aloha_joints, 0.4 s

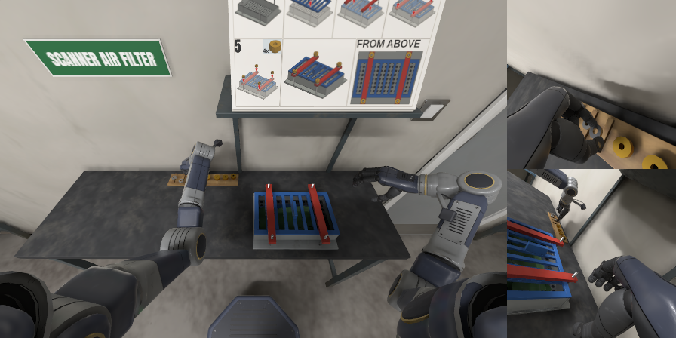R joints 63 38 -20 77 76 -106 -73, 453 -378 181, 21 31 -93, 53 76 38, 65, tips 15 7 124, 21 86 126, 4 87 125, -12 87 122, -28 89 109. L joints -10 42 11 54 -38 -74 59, 639 258 47, 0 0 -100, -57 -82 1, 7, tips 15 -31 124, 16 -61 126, 7 -45 63, -10 -43 56, -22 -42 51. Torso joints 687. Base. Head 0 49. Camera 112 -1 685, 66 0 -75, 0 -100 0
[-0.168, 0.731, 0.198, 0.938, -0.668, -1.297, 1.022, 0.07, 0.015, -0.031, 0.124, 0.016, -0.061, 0.126, 0.007, -0.045, 0.063, -0.010, -0.043, 0.056, -0.022, -0.042, 0.051, 1.093, 0.659, -0.358, 1.349, 1.331, -1.856, -1.269, 0.67, 0.015, 0.007, 0.124, 0.021, 0.086, 0.126, 0.004, 0.087, 0.125, -0.012, 0.087, 0.122, -0.028, 0.089, 0.109, 0.687, 0.000, 0.000, 0.000, 0.001, 0.850]

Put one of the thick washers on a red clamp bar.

[-0.204, 0.688, 0.184, 1.106, -0.596, -1.350, 0.849, 0.00, 0.016, -0.041, 0.121, 0.017, -0.050, 0.122, 0.007, -0.045, 0.063, -0.010, -0.044, 0.056, -0.022, -0.042, 0.050, 1.093, 0.659, -0.358, 1.349, 1.331, -1.856, -1.269, 0.67, 0.015, 0.006, 0.124, 0.021, 0.086, 0.126, 0.004, 0.087, 0.125, -0.013, 0.087, 0.122, -0.028, 0.089, 0.109, 0.687, 0.000, 0.000, 0.000, 0.000, 0.849]
